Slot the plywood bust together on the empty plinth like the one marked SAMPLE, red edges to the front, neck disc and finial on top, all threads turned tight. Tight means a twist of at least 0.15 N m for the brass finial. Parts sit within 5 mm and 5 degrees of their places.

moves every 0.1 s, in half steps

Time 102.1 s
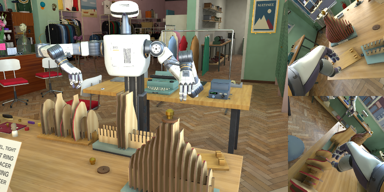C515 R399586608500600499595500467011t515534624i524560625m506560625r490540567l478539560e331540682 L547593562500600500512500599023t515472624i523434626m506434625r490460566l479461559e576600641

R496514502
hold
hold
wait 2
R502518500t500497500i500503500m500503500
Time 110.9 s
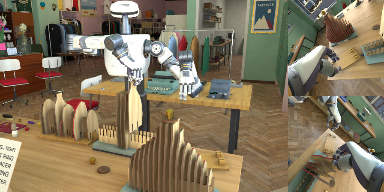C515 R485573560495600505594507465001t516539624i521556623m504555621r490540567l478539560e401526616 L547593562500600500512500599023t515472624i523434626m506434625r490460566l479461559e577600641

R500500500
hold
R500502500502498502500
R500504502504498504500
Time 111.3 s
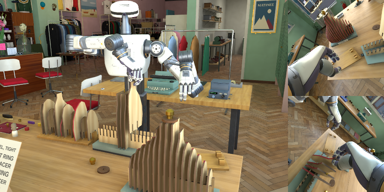C515 R485573560494600506594508466001t516539624i521556623m504555621r490540567l478539560e402526616 L547593562500600500512500599023t515472624i523434626m506434625r490460566l479461559e577600641

R502506502504496506500
R502506502502496506500
R502504500502496506500
R500504500502498504500
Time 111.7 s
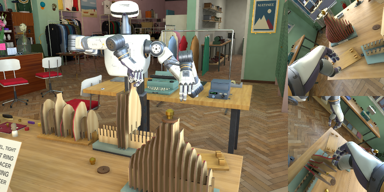C515 R485574560490599508594512469001t516539624i521556623m504555621r490540567l478539560e404526615 L547593562500600500512500599023t515472624i523434626m506434625r490460566l479461559e577600641

R498502500502498504500
hold
R500500500
hold
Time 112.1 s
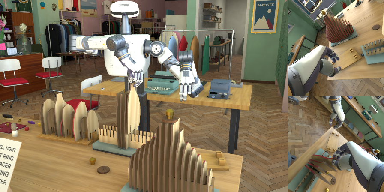C515 R485574560489599508594513469001t516539624i521556623m504554621r490540567l478539560e405526615 L547593562500600500512500599023t515472624i523434626m506434625r490460566l479461559e577600641

hold
hold
hold
hold
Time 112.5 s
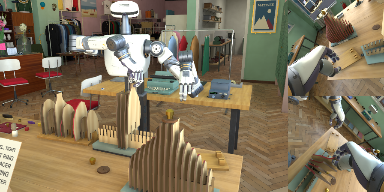C515 R485575560489599508594513469001t516539624i521556623m504554621r490540567l478539560e406527615 L547593562500600500512500599023t515472624i523434626m506434625r490460566l479461559e577600641

hold
hold
hold
R502502502500498500500
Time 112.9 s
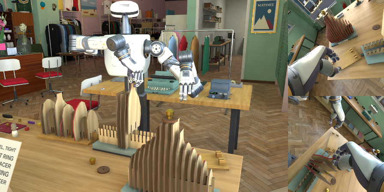C515 R485575560489599508594513469001t516539624i521556623m504554621r490540567l478539560e406527615 L547593562500600500512500599023t515472624i523434626m506434625r490460566l479461559e577600641

R502504504
R502508502
R500510500
R500512500
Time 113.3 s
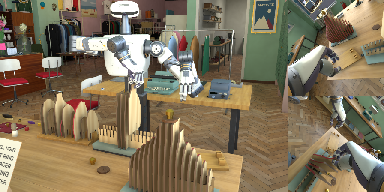C515 R485576561489599508595513470001t516539624i521556623m504554621r490540567l478539560e406527615 L547593562500600500512500599023t515472624i523434626m506434625r490460566l479461559e577600641

R500512500
R500512500
R500512500
R502512500
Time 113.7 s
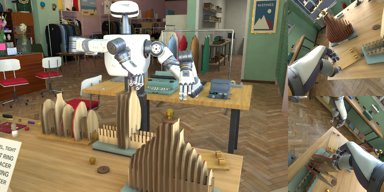C515 R485579561489599508594513470001t516539624i521556623m504554621r490540567l478539560e405529615 L547593562500600500512500599023t515472624i523434626m506434625r490460566l479461559e576600641

R502512500
R502512500
R502512500e502500500
R502512500e502500500
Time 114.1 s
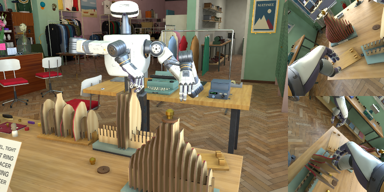C515 R486582561488599508594514470001t516539624i521556623m504554621r490540567l478539560e406530614 L547593562500600500512500599023t515472624i523434626m506434625r490460566l479461559e577600641

R502510498e502502500
R500510500e502504498
R500512500
R500512500
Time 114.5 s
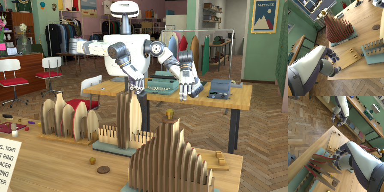C515 R486584561488599508594513470001t516539624i521556623m504554621r490540567l478539560e406531614 L547593562500600500512500599023t515472624i523434626m506434625r490460566l479461559e577600641

R500512500
R500512500
R500512500
R500510500
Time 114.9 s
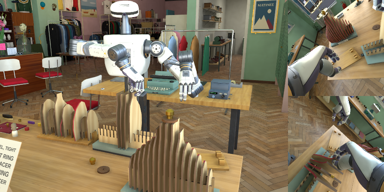C515 R486586560489599508595513470001t516539624i521556623m504554621r490540567l478539560e406532614 L547593562500600500512500599023t515472624i523434626m506434625r490460566l479461559e576600641

R500510500
Re498512500
R500498500
hold
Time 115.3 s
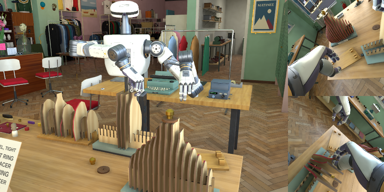C515 R486586561489599508594513470001t516539624i521556623m504554621r490540567l478539560e406533614 L547593562500600500512500599023t515472624i523434626m506434625r490460566l479461559e576600641

hold
R500500500
hold
hold
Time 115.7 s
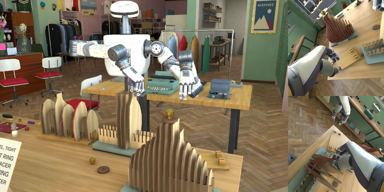C515 R486586560489599508594513470001t516539624i521556623m504554621r490540567l478539560e406533614 L547593562500600500512500599023t515472624i523434626m506434625r490460566l479461559e577600641

R500492500
R500486500e502486500
R500486500
hold
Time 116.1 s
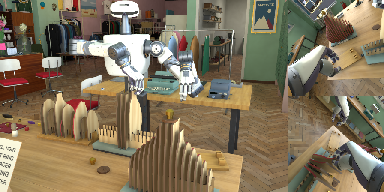C515 R486584560489599508595513470001t516539624i521556623m504554621r490540567l478539560e406532614 L547593562500600500512500599023t515472624i523434626m506434625r490460566l479461559e577600641

hold
hold
R498508500
R496514502500498500500
R496516502
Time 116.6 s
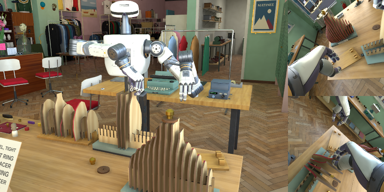C515 R486586561488599508595513471001t516539624i521556623m504554621r490540567l478539560e406532614 L547593562500600500512500599023t515472624i523434626m506434625r490460566l479461559e576600641

R498514502
hold
R502504500
hold
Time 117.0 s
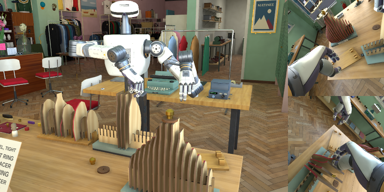C515 R485588561488599508595513471001t516539624i521556623m504554621r490540567l478539560e405534614 L547593562500600500512500599023t515472624i523434626m506434625r490460566l479461559e576600641

hold
hold
R500500500502500504500
R500502500504500510500
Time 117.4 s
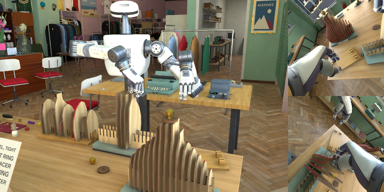C515 R485588561487599509595515471001t516539624i521556623m504554621r490540567l478539560e406534614 L547593562500600500512500599023t515472624i523434626m506434625r490460566l479461559e576600641

R500506500506500516500e534504497
R500510500507500522500
R500512500507500524500
R498510500507500520500
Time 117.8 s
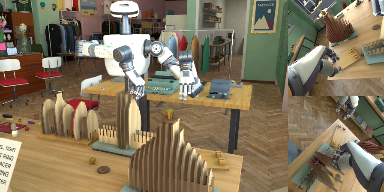C515 R485590561473595514591530472002t516538624i521556623m504554621r490540567l478539560e414534614 L547593562500600500512500599023t515472624i523434626m506434625r490460566l479461559e576600641

R498510500504500514500e532510499
R498512500e514516500
R500514500e504518500
R498512498
